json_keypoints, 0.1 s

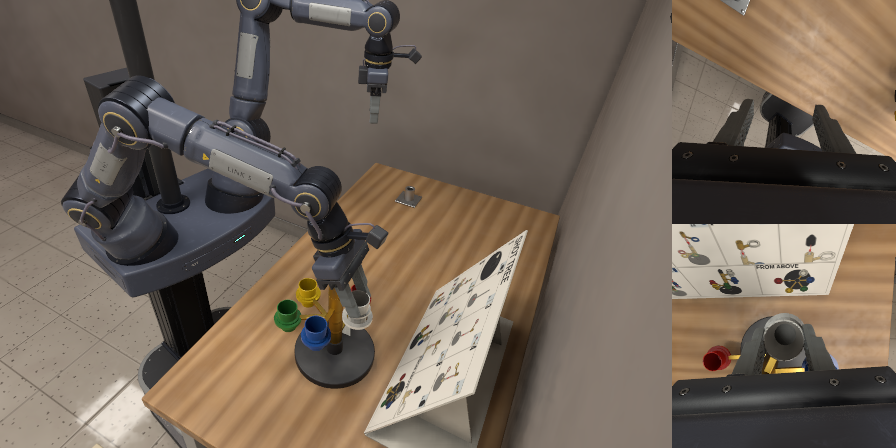R 643 -20 229, 36 11 -93, 28 -96 0, 39. L 332 413 357, -1 0 -100, 62 -79 0, 64. Base. Camera 956 -454 816, -51 60 -61, 75 66 2
{"right": {"points": [599.3, -32.7, 340.1, 634.4, 8.4, 229.1, 650.7, -47.9, 228.8]}, "left": {"points": [332.7, 412.8, 477.2, 357.5, 379.5, 357.0, 305.7, 445.7, 357.4]}, "base": [0.0, 0.0, 0.000]}

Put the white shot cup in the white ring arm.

{"right": {"points": [599.4, -33.9, 326.2, 635.8, 3.5, 215.2, 649.9, -45.2, 215.0]}, "left": {"points": [332.7, 412.9, 477.3, 357.4, 379.6, 357.1, 305.7, 445.8, 357.5]}, "base": [0.1, 0.2, 0.000]}
